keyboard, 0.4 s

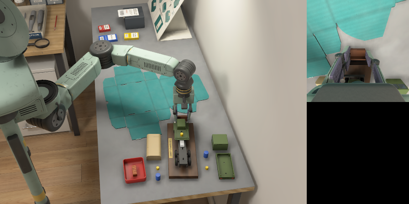R 104 1157 1112, 0 100 0, 100 0 -1, 42. Base. Camera 1183, -1 69 72, 100 2 0

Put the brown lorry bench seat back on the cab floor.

> r29 s1 x6
